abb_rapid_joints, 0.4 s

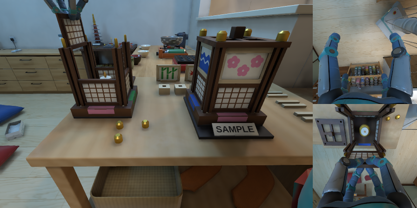R joints 101 37 -76 58 102 -97 -53, 580 -160 246, -1 0 -100, -10 100 1, 11, tips 0 -13 121, 12 0 122, 0 12 122, -11 0 122. L joints 112 100 -82 117 -61 103 -48, 338 393 332, 0 0 -100, 0 -100 0, 126, tips 0 73 123, 73 0 123, 0 -73 123, -73 0 123. Torso joints 392. Base. Head -41 30. Camera 146 -59 229, 66 -57 -50, -65 -76 0
T_ROB_R: MoveAbsJ [100.6,36.8,-76.4,57.7,101.6,-96.8,-53.3], vmax, fine, tool0;
T_ROB_R: g_MoveTo 11.2;
T_ROB_R: Set_thumb [0.0,-12.8,121.5];
T_ROB_R: Set_index [12.4,0.0,122.2];
T_ROB_R: Set_middle [0.0,11.8,121.8];
T_ROB_R: Set_ring [-11.4,0.0,122.2];
T_ROB_L: MoveAbsJ [112.1,100.4,-81.8,116.6,-60.9,102.7,-48.3], vmax, fine, tool0;
T_ROB_L: g_MoveTo 126.1;
T_ROB_L: Set_thumb [0.0,72.7,123.1];
T_ROB_L: Set_index [72.8,0.0,123.1];
T_ROB_L: Set_middle [0.0,-72.8,123.1];
T_ROB_L: Set_ring [-72.8,0.0,123.1];
Set_torso [392.3];
Set_base [0.0,0.0,0.0];
Set_head [-40.7,29.9];

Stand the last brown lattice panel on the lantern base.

T_ROB_R: MoveAbsJ [97.2,36.8,-76.7,60.0,99.7,-93.7,-52.3], vmax, fine, tool0;
T_ROB_R: g_MoveTo 0.1;
T_ROB_R: Set_thumb [1.0,3.2,111.5];
T_ROB_R: Set_index [-13.6,-2.0,104.2];
T_ROB_R: Set_middle [3.0,-11.2,105.8];
T_ROB_R: Set_ring [13.6,-2.0,104.2];
Set_base [-0.3,0.0,0.0];
